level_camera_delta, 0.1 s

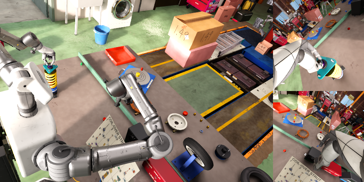R 111 894 829, -6 100 7, 79 0 62, 30, tips 14 19 122, 16 82 123, 7 47 80, -11 43 71. L -429 1059 1270, 0 100 1, -92 0 -40, 3, tips 16 -36 133, 21 -62 134, 7 -47 74, -11 -44 65. Base. Camera 2171, 15 68 72, 98 -21 0

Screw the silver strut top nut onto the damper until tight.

R501501501500500500501t500500500i499500500m500500499r500500500 L499501502500558500497t502480492i500520492m500500497r500499498 B500500500
